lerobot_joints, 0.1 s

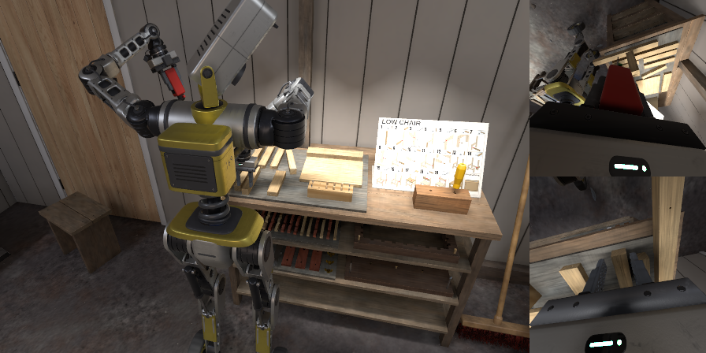R joints 93 -2 -129 97 -92 51 -81, 333 26 830, 0 0 -100, 0 100 0, 42. L joints 121 64 -98 85 -57 103 87, 429 323 1206, -4 -36 -93, 86 -48 15, 42. Torso joints 468. Base. Camera -807 -407 1620, 81 25 -53, 26 -96 -4
{"right_j1.pos": 92.5, "right_j2.pos": -2.2, "right_j3.pos": -129.5, "right_j4.pos": 96.7, "right_j5.pos": -92.4, "right_j6.pos": 50.5, "right_j7.pos": -81.3, "right_grip.pos": 38, "left_j1.pos": 120.7, "left_j2.pos": 63.7, "left_j3.pos": -98.2, "left_j4.pos": 84.5, "left_j5.pos": -57.2, "left_j6.pos": 103.5, "left_j7.pos": 87.4, "left_grip.pos": 38, "t1.pos": 468.5, "forward.pos": 0.0, "left.pos": 0.0, "turn_left.pos": 0.0}

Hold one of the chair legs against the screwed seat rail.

{"right_j1.pos": 92.6, "right_j2.pos": -2.1, "right_j3.pos": -129.5, "right_j4.pos": 96.9, "right_j5.pos": -92.6, "right_j6.pos": 50.3, "right_j7.pos": -81.1, "right_grip.pos": 38, "left_j1.pos": 120.8, "left_j2.pos": 63.7, "left_j3.pos": -98.2, "left_j4.pos": 84.5, "left_j5.pos": -57.1, "left_j6.pos": 103.6, "left_j7.pos": 87.4, "left_grip.pos": 29, "t1.pos": 468.6, "forward.pos": 0.0, "left.pos": 0.0, "turn_left.pos": 0.0}
